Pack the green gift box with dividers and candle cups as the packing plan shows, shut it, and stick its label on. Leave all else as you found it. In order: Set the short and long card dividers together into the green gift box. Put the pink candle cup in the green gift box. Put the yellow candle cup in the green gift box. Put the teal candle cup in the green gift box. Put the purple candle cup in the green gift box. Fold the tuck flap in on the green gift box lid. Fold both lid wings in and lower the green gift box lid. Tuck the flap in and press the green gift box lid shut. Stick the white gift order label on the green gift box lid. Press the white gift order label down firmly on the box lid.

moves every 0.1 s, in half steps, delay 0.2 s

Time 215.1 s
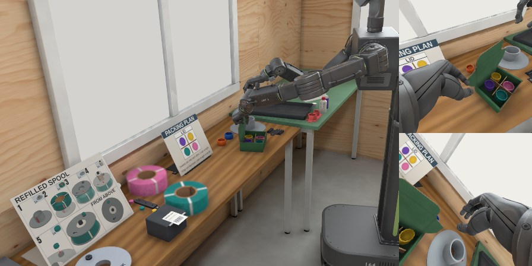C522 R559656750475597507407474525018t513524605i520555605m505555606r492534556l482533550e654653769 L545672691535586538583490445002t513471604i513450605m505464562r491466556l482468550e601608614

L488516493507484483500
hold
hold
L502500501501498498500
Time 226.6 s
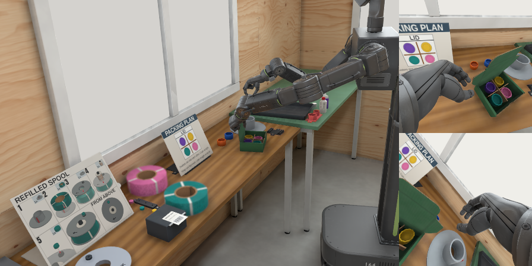C522 R559656750475597507407474525018t513524605i520555605m505555606r492534556l482533550e654653769 L541675690542576550589478460017t513475604i520446605m505446605r492466555l482467550e601612616

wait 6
R496500484
R488500465e477488491
R477500436e461474487
R468500415e448462482
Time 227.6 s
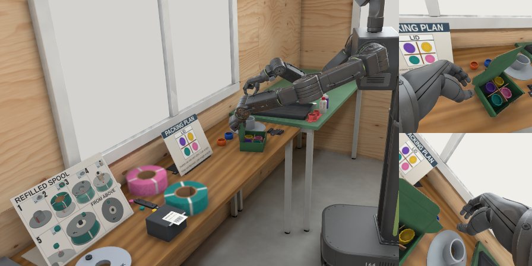C522 R559656749475597507407474525018t513524605i520555605m505555606r492534556l482533550e654653769 L542675690542576550589478460017t513475604i520446605m505446605r492466555l482467550e601612616

R463500400e442462460
R460504394e445468439
R462514409e458478437
R468528431 L504498500
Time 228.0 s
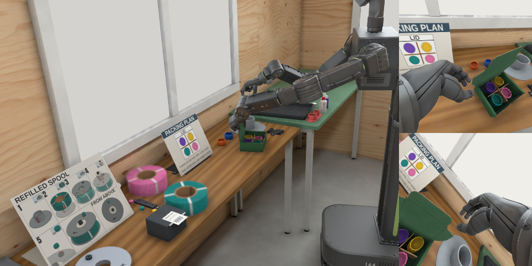C522 R554657738475597507407474525018t513524605i520555605m505555606r492534556l482533550e647649766 L542675690542576550589478460017t513475604i520446605m505446605r492466555l482467550e601612616

R476538461
R482544483
R489542496
R493538500
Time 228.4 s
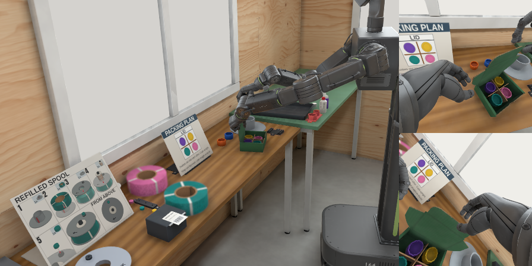C522 R548661725475597507407474525018t513524605i520555605m505555606r492534556l482533550e642646757 L542675690542576550589478460017t513475604i520446605m505446605r492466555l482467550e601612616

R496526502
hold
hold
hold
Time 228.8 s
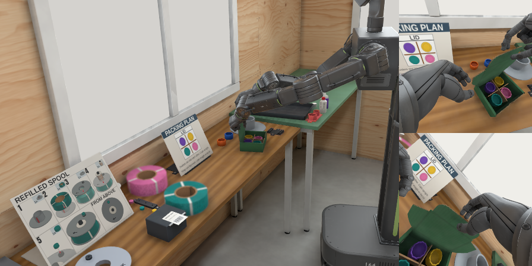C522 R546667725475597507407474525018t513524605i520555605m505555606r492534556l482533550e642647756 L542675690542576550589478460017t513475604i520446605m505446605r492466555l482467550e601612616

hold
Rt500503500i500497500m500497500
Rt500506500i500495500m500494500
Ri500495500
Rt500505500i500494500m500494500
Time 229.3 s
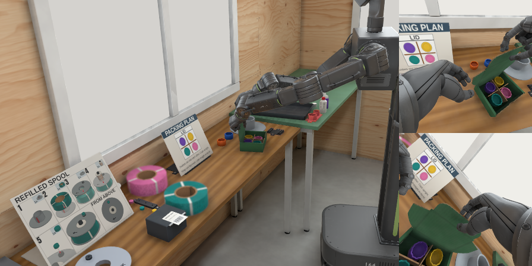C522 R546668725475597507407474525017t513524605i520554605m505554606r492534556l482533550e642647756 L542675690542576550589478460017t513475604i520446605m505446605r492466555l482467550e601612616

Rt500505500i500494500m500494500
Rt500505500i500494500m500494500
Rt500505500i499494500
Rt500504498i499498499m500498498
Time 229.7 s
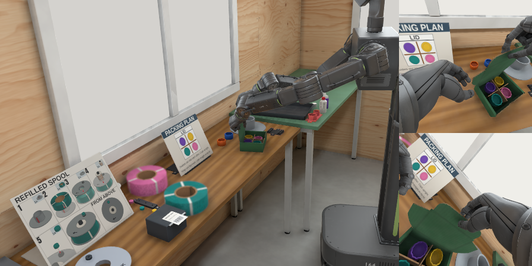C522 R546668725475597507407474525003t513531605i520547606m505546606r492534556l482533550e642647756 L542675690542576550589478460017t513475604i520446605m505446605r492466555l482467550e601612616

Rt501510496i498496498m500495497r500500498l500500499
Rt502515494i498494497m499493496l501500498
Rt502515494m499493496r500500497
Ri499493497m499492496l501500498
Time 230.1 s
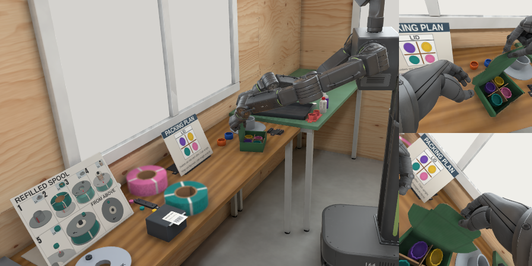C522 R546668725475597507407474525000t513532605i520545606m505544606r492534555l482533550e642647756 L542675690542576550589478460017t513475604i520446605m505446605r492466555l482467550e601612616

Rr500500498l500500498
Rr500500498l500500498
Rr500500498l500500498
hold
R502496501r499500498l500501498
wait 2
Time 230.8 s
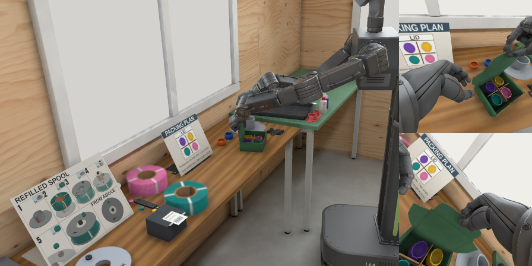C522 R546668725475597507407474525000t513533604i520544605m504544605r492533549l482534544e642647756 L542675690542576550589478460017t513475604i520446605m505446605r492466555l482467550e601612616

R506498501500500507500r500501499l500501499
R512500500503500515500
R517502498507500525500
R520502498509502533500
R523506497510502538500t501514495r500501499
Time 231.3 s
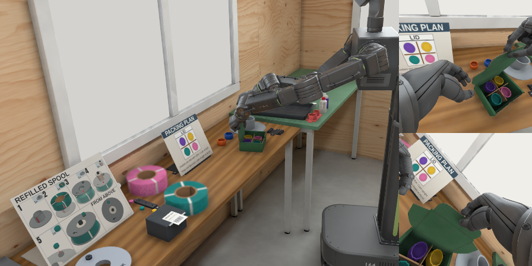C522 R546668725471595508408470524000t513533604i520544605m504544605r492534548l482535543e643648756 L542675690542576550589478460017t513475604i520446605m505446605r492466555l482467550e601612616

R525508496510500543500
R526512494511500545500e543534513
R525514496511500545500
R524518495512500546500
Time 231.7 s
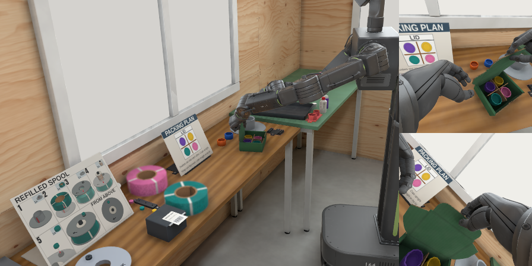C522 R549668724452587513416450523000t512534604i521544605m504544606r492535548l482535543e649653757 L542675690542576550589478460017t513475604i520446605m505446605r492466555l482467550e601612616

R521522496512500546500
R518526497512500546500
R517530498512498546500t501512495i497490496m500490494r500501499
R514536499511498545500
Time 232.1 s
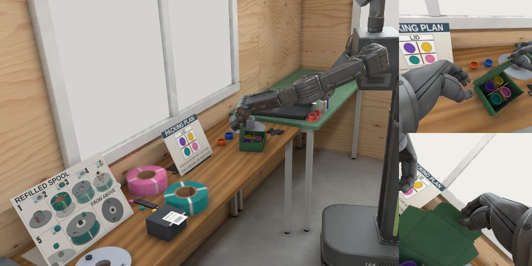C522 R552669723432571519432429519000t512535604i521546606m504546606r492535547l482535543e656658759 L542675690542576550589478460017t513475604i520446605m505446605r492466555l482467550e601612616

R510540499512498544500t501509496m500488494
R506546501512500544500t502511495i497489496m499489495
R502548501512500539500
R500542500511500534500
